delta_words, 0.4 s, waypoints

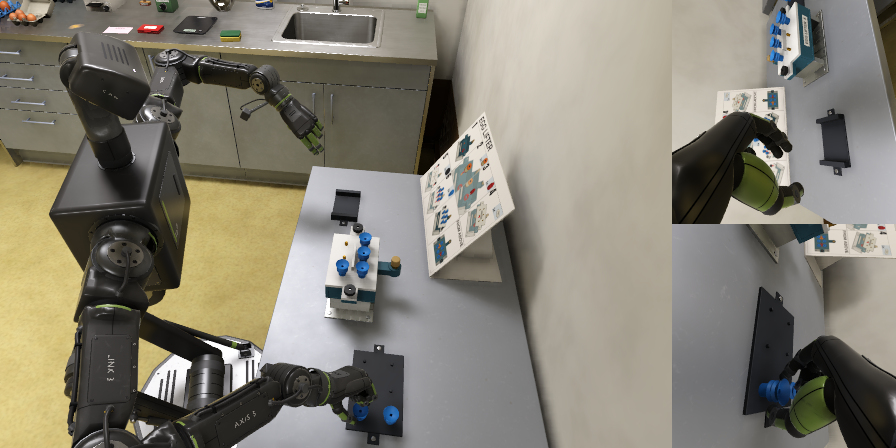R 54 899 379, 39 87 -30, 61 0 79, 19, tips 15 23 124, 15 69 125, 6 44 74, -10 40 66, -22 39 60. L -59 737 1077, 47 85 25, -47 0 88, 39, tips 16 -20 124, 23 -73 125, 7 -74 125, -10 -40 66, -21 -39 59. Base. Camera 938, 1 70 71, 100 -1 0

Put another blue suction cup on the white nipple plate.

R right 1 down 2 close 8t500505500i501492500m500500500r500500499l500500500 L right 0 close 1t501500500i500501500m500501500r500500500l500500500
